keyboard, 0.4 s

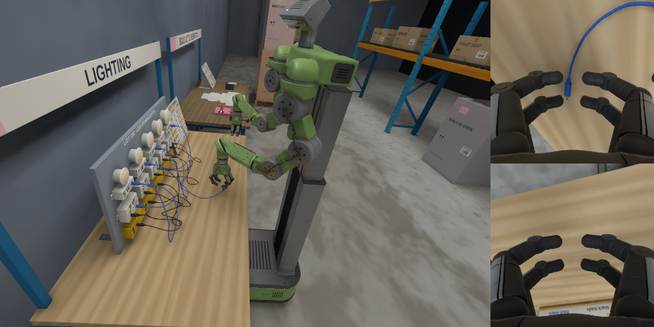R 3 718 1496, 0 100 0, -17 0 -99, 22, tips 18 -19 131, 18 19 131, -18 19 131, -18 -20 131. L -56 806 1022, 0 100 0, -93 0 36, 22, tips 18 19 130, 18 -19 131, -18 -19 131, -18 19 131. Base. Camera 1636, 5 54 84, 100 -10 0

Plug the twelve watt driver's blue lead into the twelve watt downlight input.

R> x1 L> d6 f12 w3 e4 x1
